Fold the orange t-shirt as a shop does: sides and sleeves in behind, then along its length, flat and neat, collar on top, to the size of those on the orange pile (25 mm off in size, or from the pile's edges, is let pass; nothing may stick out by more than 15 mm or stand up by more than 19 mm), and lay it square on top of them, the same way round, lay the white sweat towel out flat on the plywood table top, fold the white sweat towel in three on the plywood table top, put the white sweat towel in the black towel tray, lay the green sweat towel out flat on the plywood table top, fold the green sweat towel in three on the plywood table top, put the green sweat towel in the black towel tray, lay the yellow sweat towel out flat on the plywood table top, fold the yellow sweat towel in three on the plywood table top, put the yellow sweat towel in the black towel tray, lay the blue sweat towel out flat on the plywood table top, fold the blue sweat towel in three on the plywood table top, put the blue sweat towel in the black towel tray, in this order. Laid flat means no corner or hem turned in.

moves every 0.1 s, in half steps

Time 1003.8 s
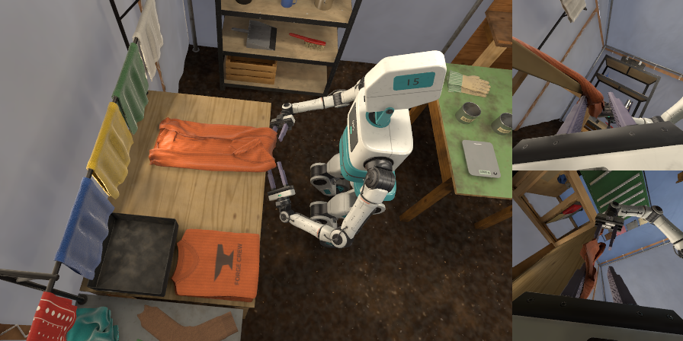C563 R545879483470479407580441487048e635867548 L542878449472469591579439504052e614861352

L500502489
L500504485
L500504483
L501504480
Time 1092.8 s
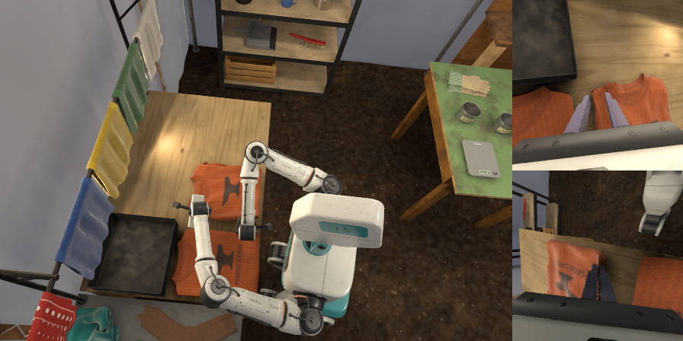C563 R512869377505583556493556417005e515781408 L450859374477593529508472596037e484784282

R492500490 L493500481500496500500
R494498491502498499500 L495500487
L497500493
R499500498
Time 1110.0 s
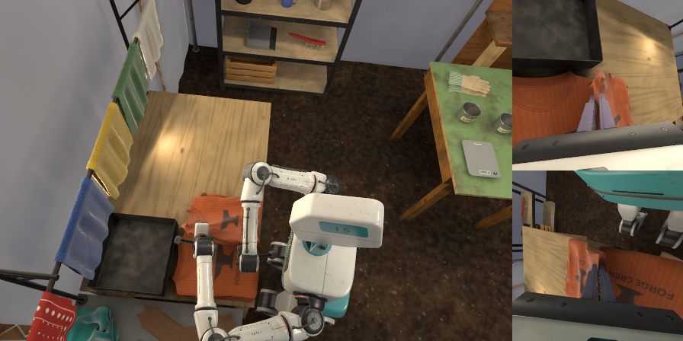C563 R513847342502585553496553415005e515765378 L458849351479584550505450586008e486780245

R502500506 L502498510502502499500 B500500508
R502500506500502500500 L503500512 B500500510
R502500506500504500500 L503500512500504500500 B500500512
R502500510 L504498516501504502500 B500500513
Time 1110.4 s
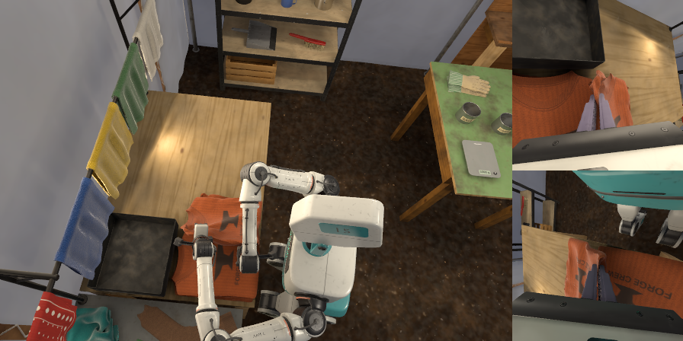C563 R512847341502585553496553415005e514765377 L458849350478584550504450587008e488780244

R503500512502504499500 L506498519503504501500 B500500515
R504500511502506499500 L505500522502504499500 B500500516
R505500513500506500500 L505500524500506500500 B500500517
R504500516500506500500 L507500527500506500500 B500500518
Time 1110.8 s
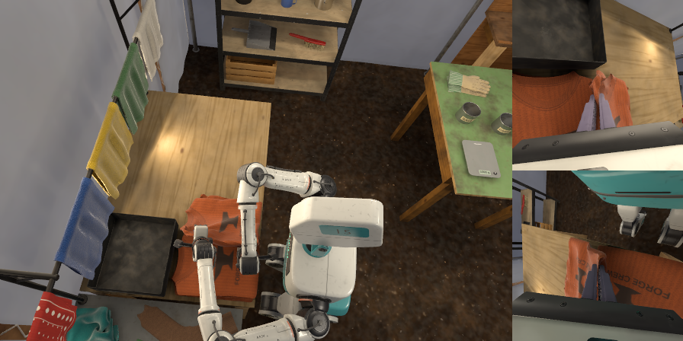C563 R512847341501585553497553415005e511765376 L457849349478584550503450586008e490781243

R505498517500506500500 L508500529500506500500 B500500519
R507498517501506497500 L508500529502508499500 B500500520
R507500519499508498500 L506500532503508501500 B500500521
R506500519500508500500 L507498534501508502500 B500500522
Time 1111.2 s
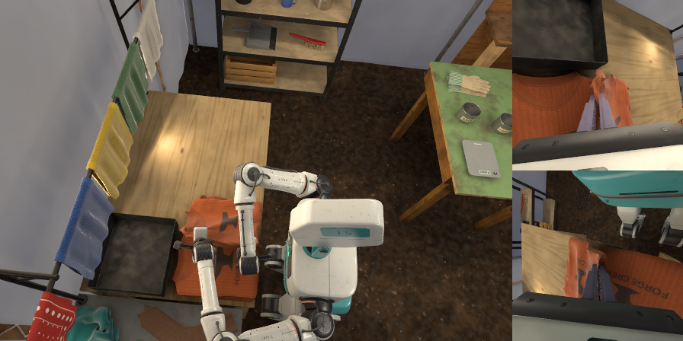C563 R512847340502585552498552415005e507765376 L457849348477584550502450586008e493782243

R506500519500508500500 L509498537500508500500 B500500523
R506500521502508499500 L509500537502508499500 B500500524
R506500521502508499500 L509502537502508499500 B500500524
R507500523500510500500e504490520 L509500539500508500500e494496533 B500500524
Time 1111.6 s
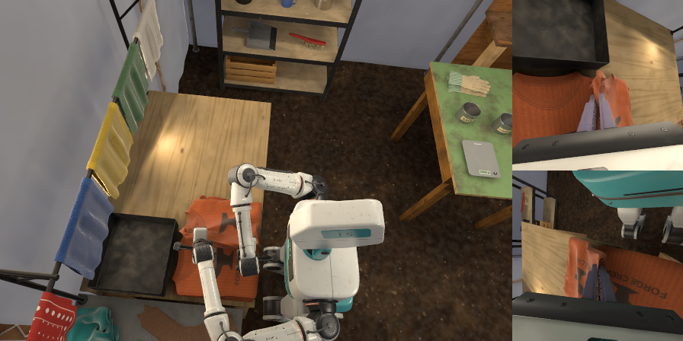C563 R512847339501585553499553415005e503764374 L457849347477584549501450586008e497783243

R507498523500510500500 L510498541501508502500 B500500524
R507498523500510500500 L510498541501510502500 B500500524
R507500523502508499500 L508500542502510499500 B500500524
R507500523502510499500 L508498542502508499500 B500500524
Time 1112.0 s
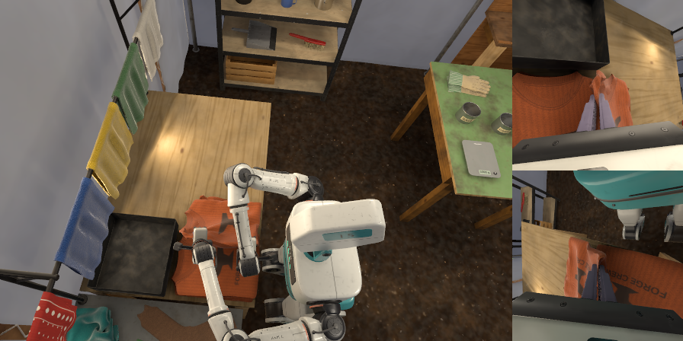C563 R512847339501585553499553415005e500763373 L457849347477584549501450586008e501783244

R507500523500510500500 L510500541500508500500 B500500524
R507500523500510500500 L510500541500510500500 B500500524
R508500525500508500500 L510500541502510499500 B500500524
R505500524502508499500 L509498539503508501500 B500500523
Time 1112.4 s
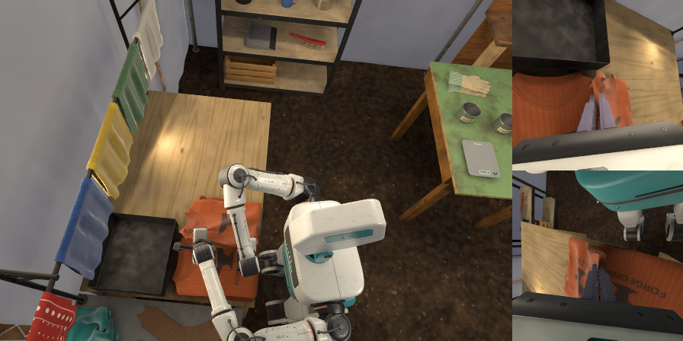C563 R512847339501585553499553415005e496762372 L457849346477584549501450586008e505785246

R506500521502510499500 L509498539501508502500 B500500522
R506500521500510500500 L508500540500508500500 B500500521
R507500523500508500500 L509500539502510499500 B500500520
R506498521500508500500 L509500537502508499500 B500500519
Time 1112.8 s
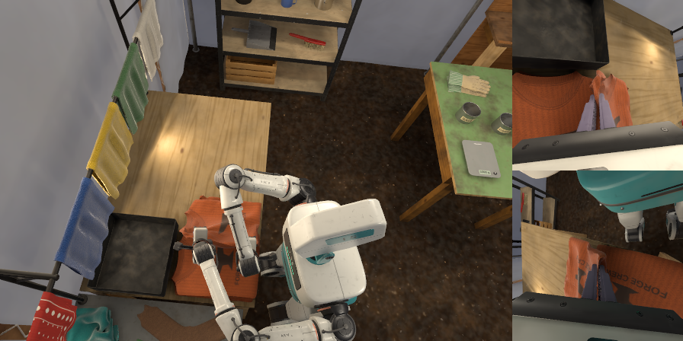C563 R512847340501585553499553415005e492762371 L457849347477584550502449586008e508786248

R506498519502508499500 L507500534500508500500 B500500518
R506500519502508499500 L506500532500508500500 B500500516
R505500517500506500500 L508500531501506502500 B500500515
R505500517500506500500 L508498529503506501500 B500500514
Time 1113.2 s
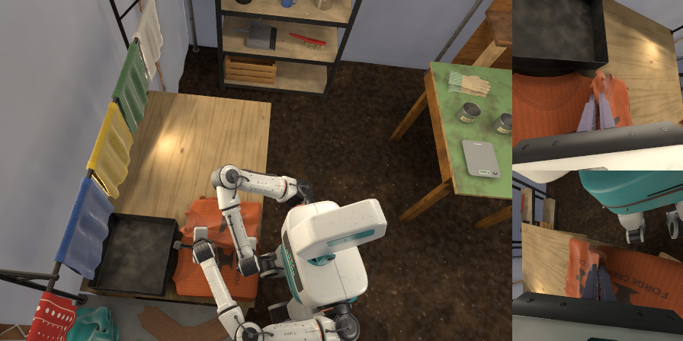C563 R512847340501585553498553415005e489762371 L457849348477584549502450586008e511787250

R504500516500506500500 L507498527502506499500 B500500513
R503500514500506500500 L505500524500506500500 B500500511
R504500511 L505500522500504500500 B500500510
R504500509500504500500 L504500520500504500500 B500500508
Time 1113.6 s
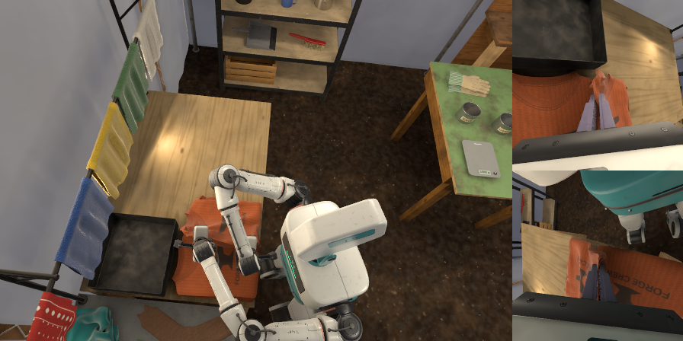C563 R512847341501585553498553415005e487761371 L457849349478584549502450586008e513788252

R504498509502504499500 L504500516 B500500506
R502500510502504499500 L503500514502504499500 B500500505
R503500507 L503500512
R501500504500502500500 L502500510500502500500 B500500501
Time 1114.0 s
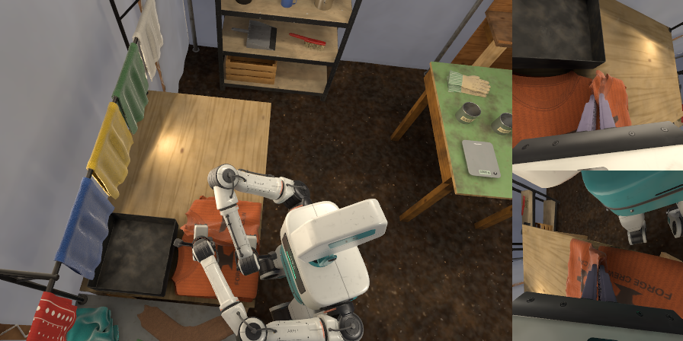C563 R512847342502585553497553415005e487761371 L458849350479584550503449586008e513789253

R501500504 L501498508
L501498504
L501500502
R501498502500502500500 L501500502
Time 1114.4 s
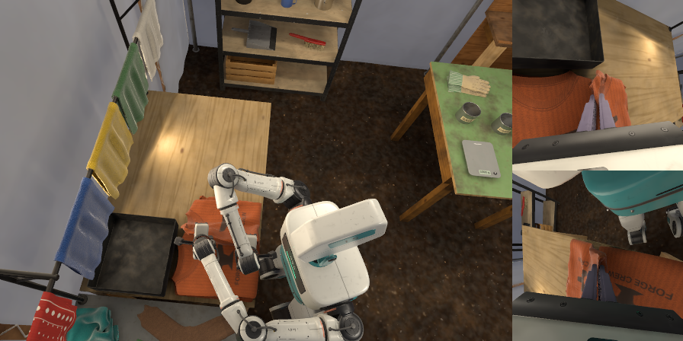C563 R512847342502585553496553415005e487761372 L458849351478584550504450586008e513789254

L501500502502502499500
R500500500
hold
hold
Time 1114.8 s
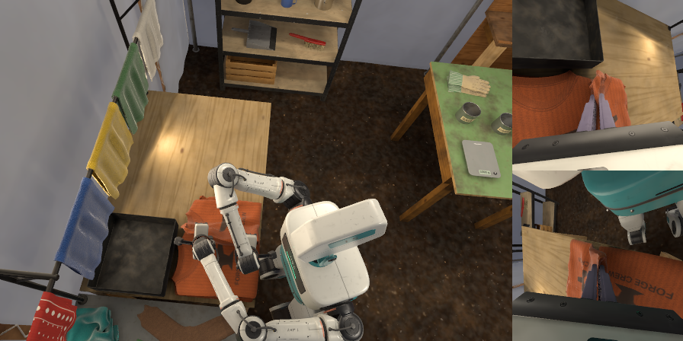C563 R512847342503585553496553415005e487761372 L458849351479584550504450586008e513789254

hold
L500500500
R500500496 L500500496
R502498488 L502498488
R501498482 L501496482
R502498478 L503496480
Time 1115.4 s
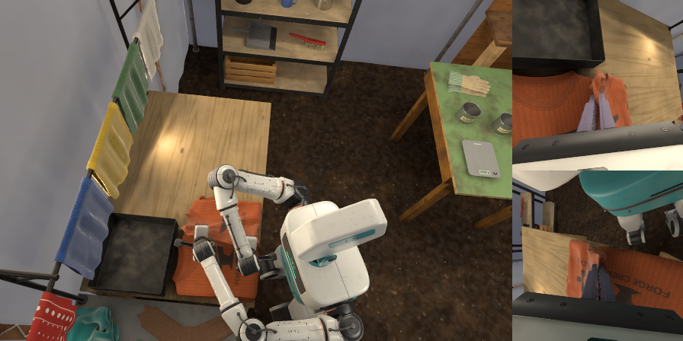C563 R513847340503585553496553415005e487761370 L458848349479584550504450586008e514789252

R502498473 L502498478
R501496471 L502498473
R502498469500502500500 L503496471
R502498467 L503496471
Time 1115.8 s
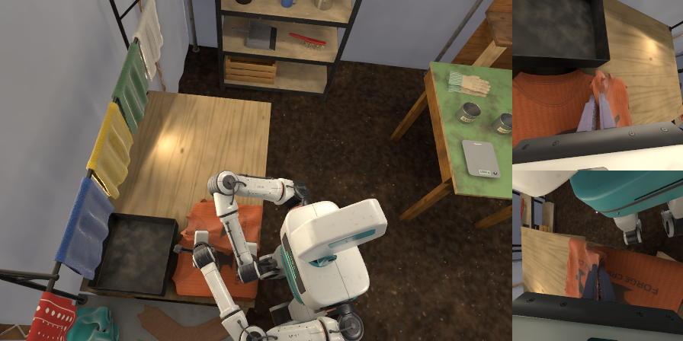C563 R513846334503585553495553415005e487762364 L459848343479584550504449586008e514788247

R502498467 L501498470500502500500
R502500467 L500500468
R502500467 L502500467500500500500
R501500465 L502500467
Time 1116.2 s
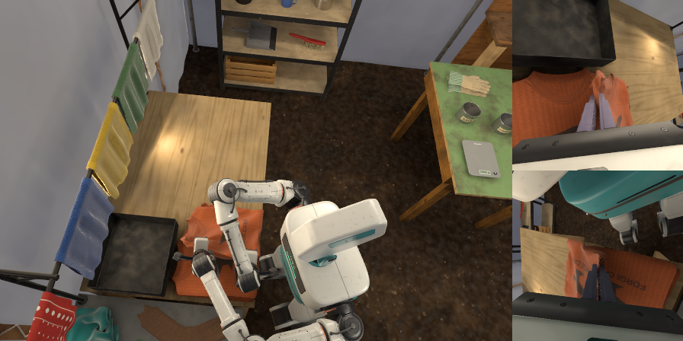C563 R513846327503585553495553415005e488763357 L459848336479584550505450586008e516788240

R500500468 L500498468
R501500470 L501500470
R501500470 L501500471
R500500472 L500500472
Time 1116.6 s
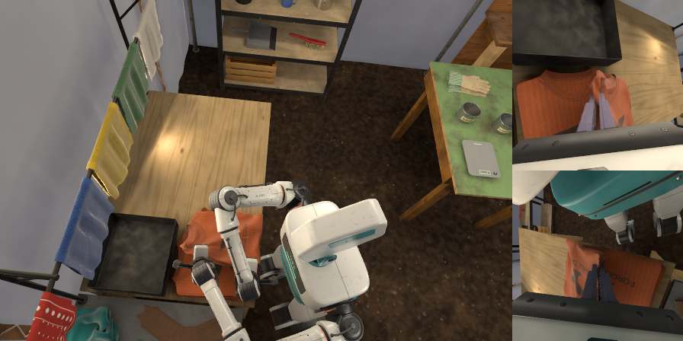C563 R514846320503585553495553415005e489764351 L459848330479584550505450586008e517789235

R499500477 L498500475
R501500480 L500500478
R500500485 L500500485
hold
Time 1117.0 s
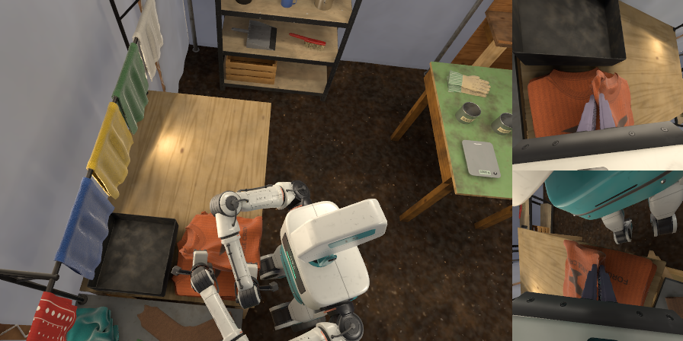C563 R514846315503585553495553415005e490765348 L459848325479584550505450586008e518789231

hold
hold
L500498500
hold
hold
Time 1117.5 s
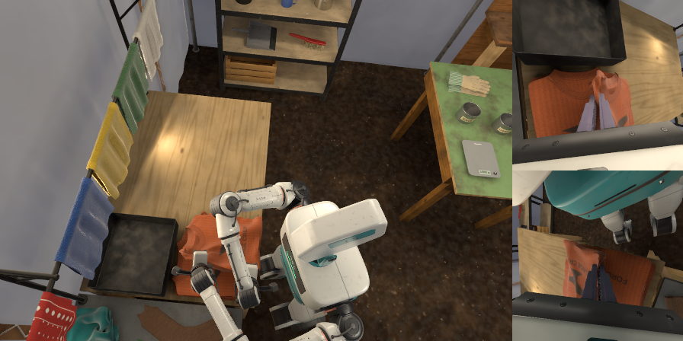C563 R513846315503585553495553415005e490765348 L459848325479584550505450586008e518789231

L500500500
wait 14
L501500502 B500500501
R499500503502502499500 L500500506 B500500504
R500500504 L499500509500502500500 B500500509
R500500506500502500500 L500498511 B500500513
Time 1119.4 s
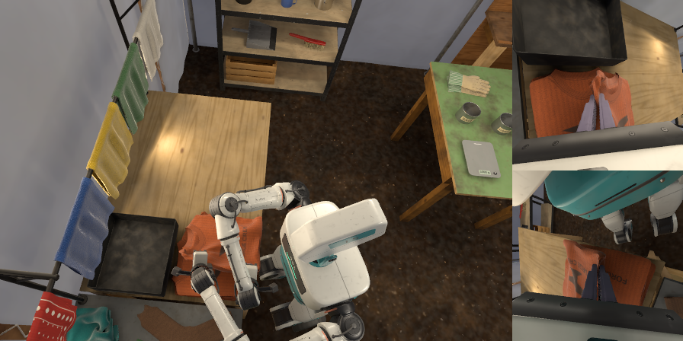C563 R513846315503585553496553415005e489765347 L459848324479584549504450587008e519789231

R501498508500504500500 L501498513501504502500 B500500517
R500498511500504500500 L500500517501506502500 B500500519
R499500513500506500500 L501500523502506499500 B500500520
R497500514500506500500 L500500528502506499500 B500500519
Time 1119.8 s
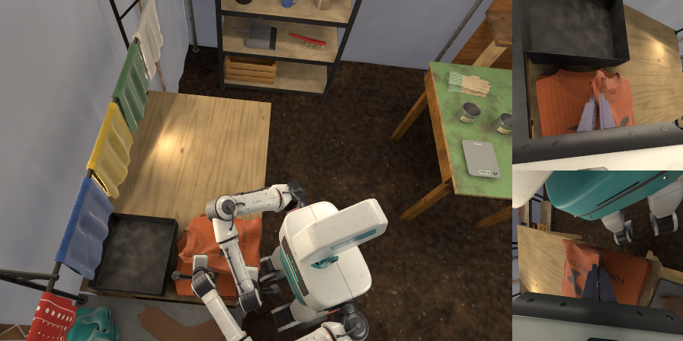C563 R514846313502585553497553415005e487765344 L459847321477584549503450586008e523790231

R498500516502506499500 L500500528500506500500 B500500518
R500500515502506499500e499492513 L500500528500506500500 B500500515
R500500515500506500500 L502500527500506500500 B500500512
R499498513500506500500 L501500523 B500500508
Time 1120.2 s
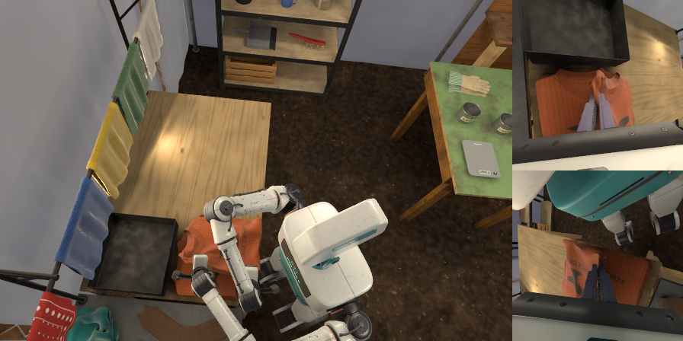C563 R514846313502585553497553415005e485763343 L459848322478584549503450587008e525790233

R498500512 L499498520500504500500
R499500509500504500500 L500498517502504499500
R500500506 L501500513
R500500504500502500500 L501500508501502502500
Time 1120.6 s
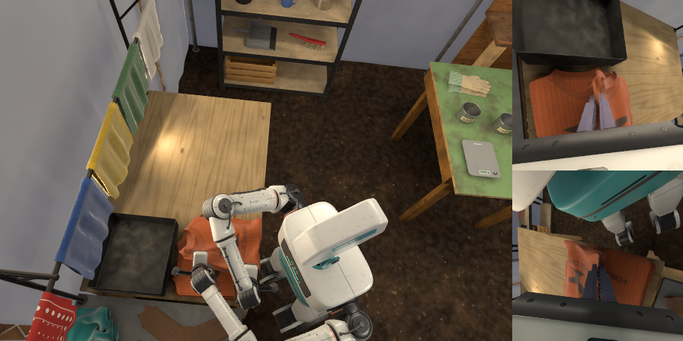C563 R513846315503585553495553415005e484763344 L459848325479584550504450586008e524791236

L500500504
hold
hold
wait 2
R500500494 L500500494
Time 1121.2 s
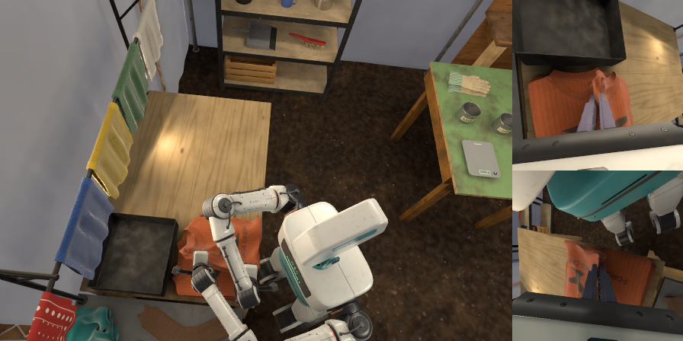C563 R513846315503585553495553415005e484763345 L459848325478584550505450587008e524791236

R499500487 L498500486502500499500
R500500483 L499500481
R501500480 L501500480
R501500480 L500500478503500501500
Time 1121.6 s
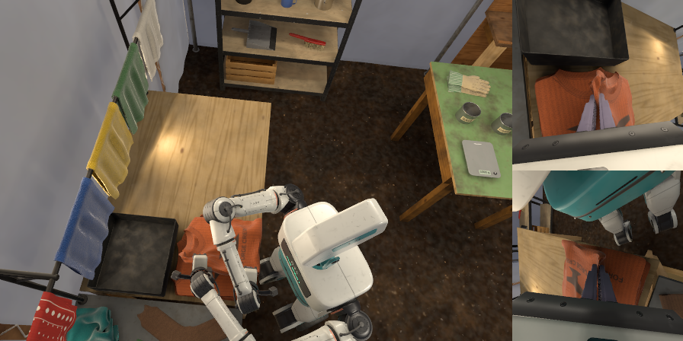C563 R513846311503585553495553415005e485764342 L459848321479584550505450586008e525791233

R500500478 L497500477504500500500
R499502477 L497500475
R499502477 L498502473504500499500
R499500477 L500502474
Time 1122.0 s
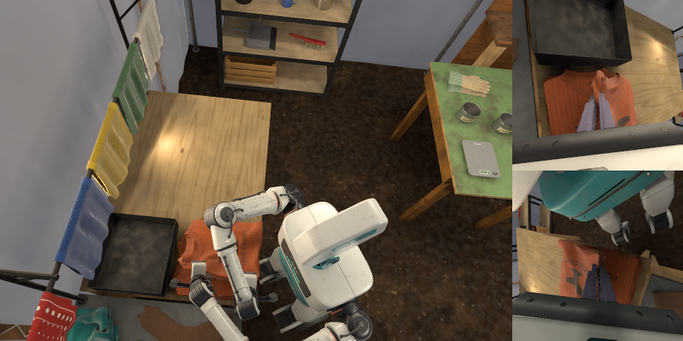C563 R513846306503585553495553415005e486765338 L459848315479582552505447585008e527793229

R499502477502500499500 L500502474504500499500
R499506477504500500500 L498504475506500500500
R499510477504500500500 L496510474506500500500
R499512477506500500500 L498514473506500500500
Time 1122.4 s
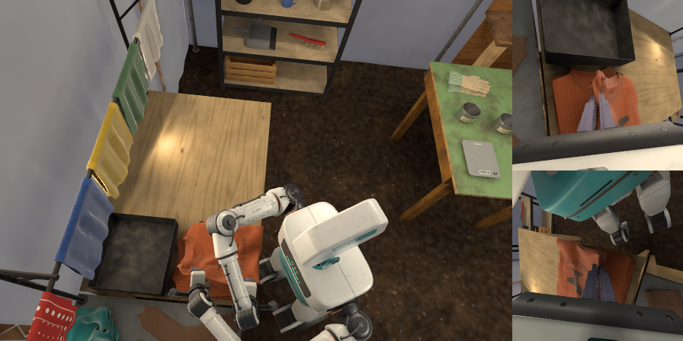C563 R513848301504583555495555417005e488768332 L458850310479581555505444583008e529796224

R498516479506500500500 L498514475506500500500
R499518481506500500500 L498516479506500500500
R498516486506500500500 L500518483506500500500
R500516489506500500500 L498518486506500500500
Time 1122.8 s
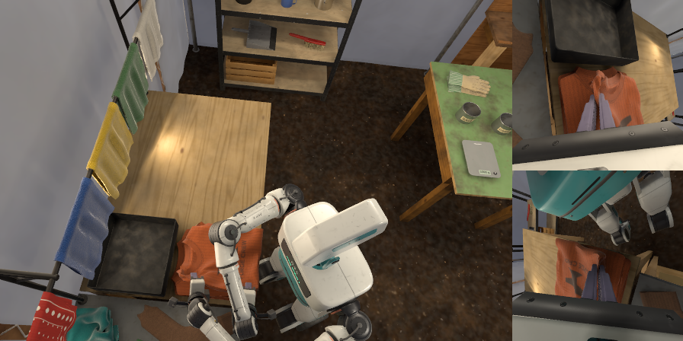C563 R513851297504580559495560420004e490772326 L458853305479578559505441580008e531800220

R501518491506500500500 L499518487508500499500
R499518492506498500500 L498516490509500501500
R500518494506500500500 L499518492
R500516496504500500500 L500516494504500500500
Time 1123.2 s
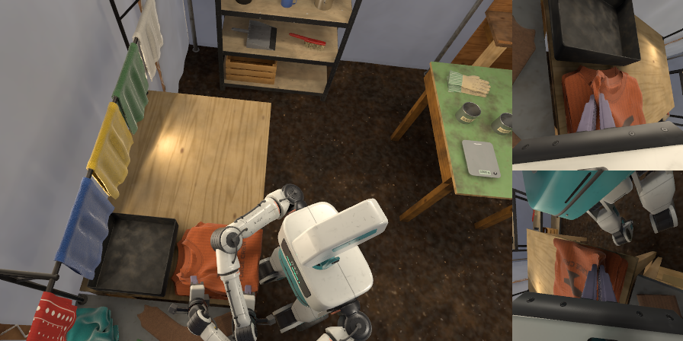C563 R513855296504577563495563423004e492776322 L458857304479575562505437578008e533804217

R499514498504500500500 L500514496504500500500
R499508498
L500502500502500499500
hold
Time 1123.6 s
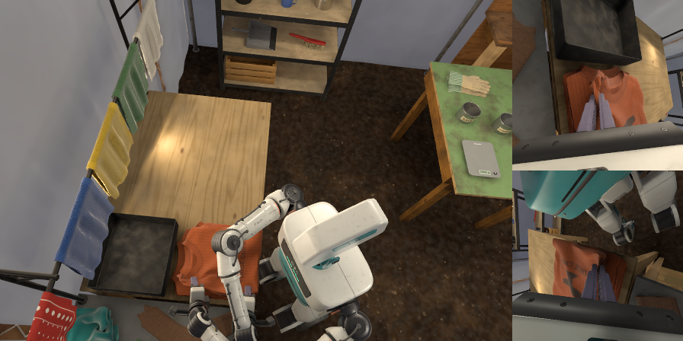C563 R513857296504577564495564423004e492778320 L458859303479574564505436577008e533806217

hold
R500500500
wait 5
R499504498502500499500 L500504496502500499500
R499508498 L500508494
R501508497503500501500 L500510494504502499500
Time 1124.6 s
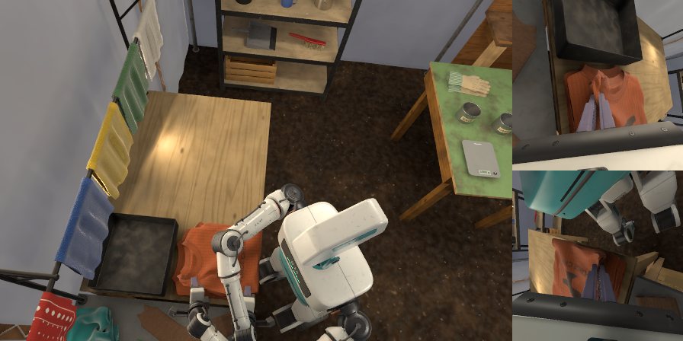C563 R512858295504576565495565424004e492779320 L458859302480574564504435576008e533807217

R500508496503500501500 L500510494
L500506496503500501500
hold
hold
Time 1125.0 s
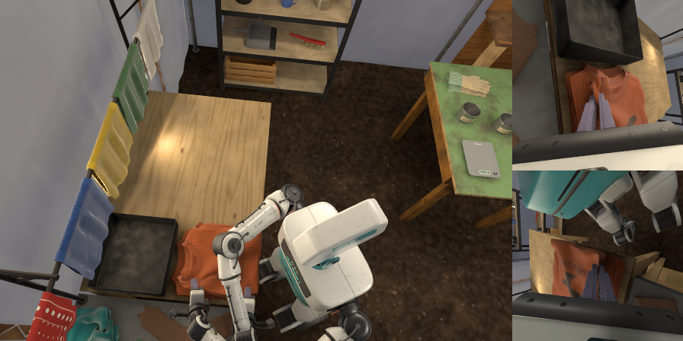C563 R512859295504576565495565425004e493780319 L458861302480573565505434575008e534809216

hold
R500500500500500500516 L500500500500500500516
hold
hold
hold
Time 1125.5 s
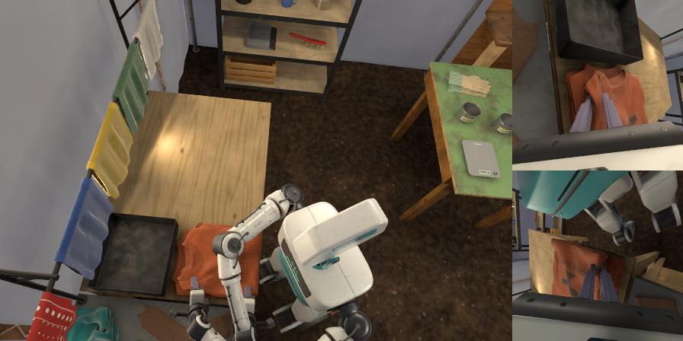C563 R512859295504576565495565424021e493780319 L458861302480573565505434575024e534809216

hold
hold
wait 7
Le499510503
Le500522504
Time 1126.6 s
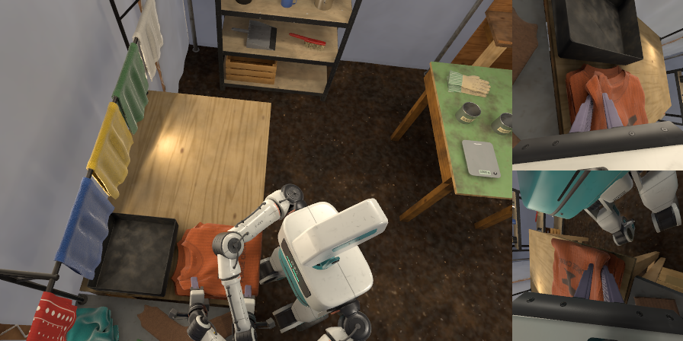C563 R512859295504576565495565425020e493780319 L458861302480573565505434575024e534810216

L500500500e501526504
R499498496 L500496494e501518502
R498492490 L500492489
R499490487 L498490486
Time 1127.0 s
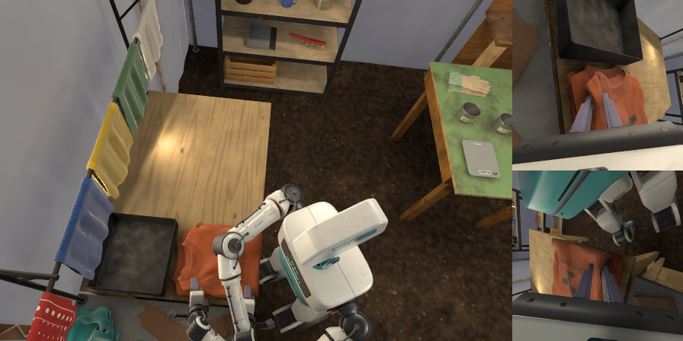C563 R512858294504576565495565425020e493780318 L458860300480573565505434575024e535813216

R499490487 L498488484502500499500
R501494491 Le505504496
R500498496e492520501 L500498496
Re484532504 L500500500500500500503
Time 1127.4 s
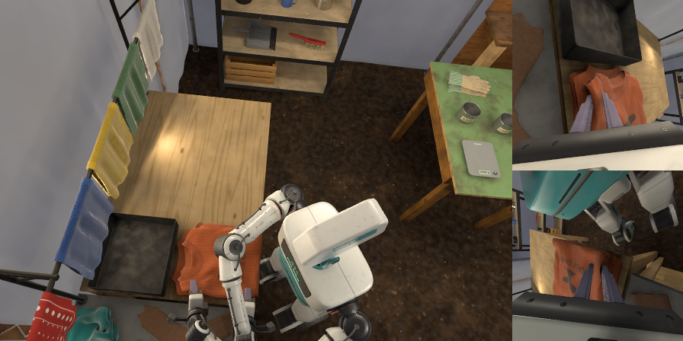C563 R512857292504576565495565425020e494782317 L458858298480572566505433574024e535814215

R499496496501500497500 L499494492
R499488487501500497504 L498488486
R500482483498500501500 L498482479498500501500e504500494
R499480481494500500506 L498480475496500500500e504498494
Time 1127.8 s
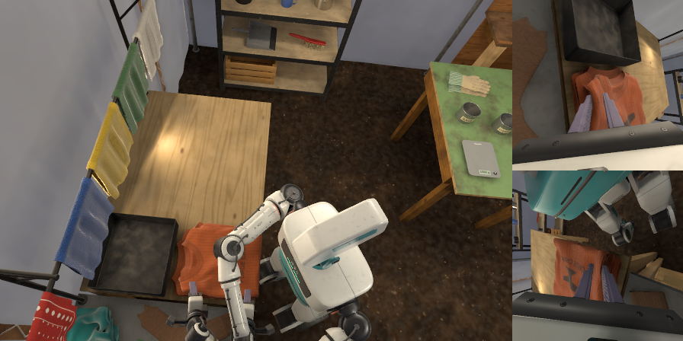C563 R512854290504576565496565424020e494784317 L457856295480573566505434575027e536813214

R499478481492500501500 L498480475493500499500
R499476481490500502509 L497478477494500500504
R499476487489500500500 L500476483492500501500
R500476494487500501500 L499474487487500501500
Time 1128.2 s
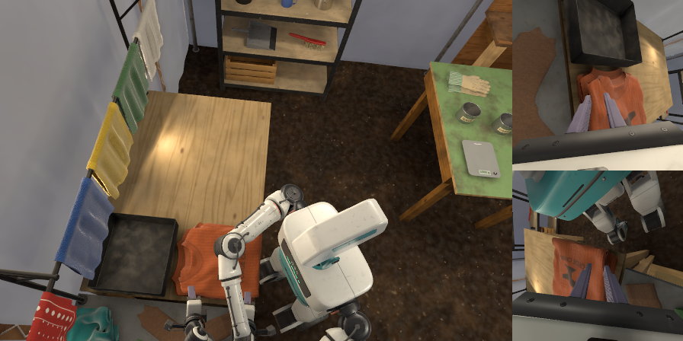C563 R512849286504580560495560420029e494780318 L457851290480576562505438578031e536810213

R499474498486500502500 L500474494485500500500
R500472500483500500505e487460533 L501474497483500500504
R498474501481500501500e487458538 L503474497481500501500
R499476503483500500500e487466538 L503474497481500501500
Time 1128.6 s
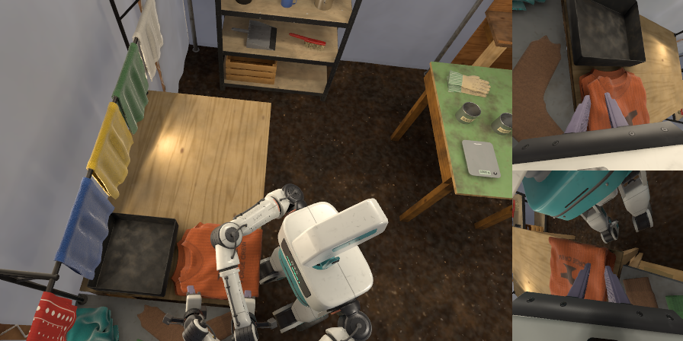C563 R512844286503587549495549413034e491772325 L457845289479583552505448585035e534801215

R499476503483500500500 L503476497483500500500
R500476504485500500504 L506476498486500502504
R500478506486500502500 L504476499486500502500
R500480506487500501500 L504478499486500502500
